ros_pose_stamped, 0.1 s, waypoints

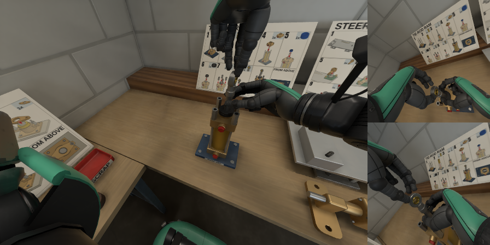R 442 45 1066, -8 92 -38, 100 10 1, 15, tips 16 31 124, 24 60 125, 6 61 125, -10 40 66, -21 39 59. L 441 49 1150, 0 -2 -100, -92 -40 1, 20, tips 15 -29 124, 24 -64 126, 6 -64 125, -10 -40 66, -22 -39 59. Base. Head 24 36. Camera 153 36 1257, 63 33 -71, 40 -91 -7
right_pose: {position: {x: 0.4417, y: 0.0447, z: 1.0656}, orientation: {x: -0.556, y: -0.617, z: -0.378, w: 0.409}}
right_gripper: {position: 0.0150}
right_thumb: {thumb_x: 0.0156, thumb_y: 0.0307, thumb_z: 0.1240}
right_index: {index_x: 0.0238, index_y: 0.0602, index_z: 0.1254}
right_middle: {middle_x: 0.0062, middle_y: 0.0612, middle_z: 0.1250}
right_ring: {ring_x: -0.0099, ring_y: 0.0402, ring_z: 0.0659}
right_little: {little_x: -0.0211, little_y: 0.0387, little_z: 0.0593}
left_pose: {position: {x: 0.4408, y: 0.0492, z: 1.1498}, orientation: {x: 0.836, y: -0.548, z: 0.005, w: 0.007}}
left_gripper: {position: 0.0200}
left_thumb: {thumb_x: 0.0149, thumb_y: -0.0289, thumb_z: 0.1244}
left_index: {index_x: 0.0237, index_y: -0.0638, index_z: 0.1257}
left_middle: {middle_x: 0.0062, middle_y: -0.0641, middle_z: 0.1252}
left_ring: {ring_x: -0.0098, ring_y: -0.0401, ring_z: 0.0660}
left_little: {little_x: -0.0216, little_y: -0.0390, little_z: 0.0593}
base: {forward: 0.0000, left: 0.0000, turn_left: 0.000}
head: {pan: 0.420, tilt: 0.630}

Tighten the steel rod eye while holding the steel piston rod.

right_pose: {position: {x: 0.4417, y: 0.0438, z: 1.0663}, orientation: {x: -0.557, y: -0.617, z: -0.378, w: 0.409}}
right_gripper: {position: 0.0000}
right_thumb: {thumb_x: 0.0154, thumb_y: 0.0301, thumb_z: 0.1242}
right_index: {index_x: 0.0238, index_y: 0.0552, index_z: 0.1254}
right_middle: {middle_x: 0.0062, middle_y: 0.0553, middle_z: 0.1251}
right_ring: {ring_x: -0.0103, ring_y: 0.0395, ring_z: 0.0654}
right_little: {little_x: -0.0207, little_y: 0.0386, little_z: 0.0592}
left_pose: {position: {x: 0.4408, y: 0.0492, z: 1.1458}, orientation: {x: 0.969, y: -0.247, z: -0.001, w: 0.002}}
left_thumb: {thumb_x: 0.0157, thumb_y: -0.0288, thumb_z: 0.1244}
left_index: {index_x: 0.0237, index_y: -0.0637, index_z: 0.1257}
left_ring: {ring_x: -0.0098, ring_y: -0.0402, ring_z: 0.0662}
left_little: {little_x: -0.0214, little_y: -0.0388, little_z: 0.0587}
base: {forward: -0.0004, left: -0.0002, turn_left: -0.001}
head: {pan: 0.420, tilt: 0.615}
